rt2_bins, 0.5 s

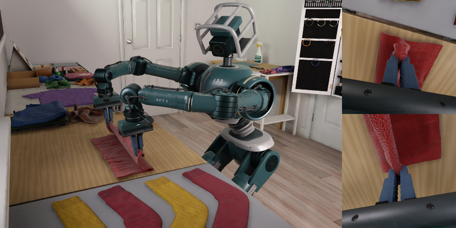R 545 -154 883, -7 0 -100, 100 -1 -7, 7. L 546 193 880, -8 2 -100, 100 -1 -8, 6. Base. Camera 913 1134 1337, -44 -84 -30, -89 46 1

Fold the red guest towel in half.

0 149 127 106 129 134 128 238 148 128 108 127 132 128 238 128 128 128
